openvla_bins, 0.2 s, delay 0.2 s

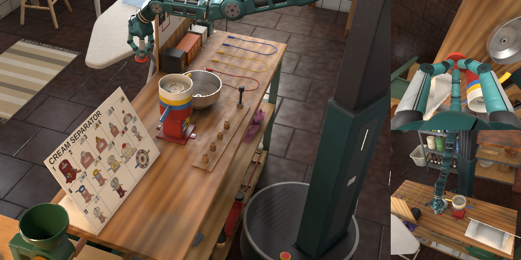R -209 -297 1928, -6 75 66, 93 27 -23, 8, tips 0 -12 152, 11 6 152, -11 6 152. Base. Camera 1290, 1 -76 -65

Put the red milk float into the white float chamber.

128 120 121 128 128 128 0 128 128 128 128 128 128 128 128 128 128 128 128
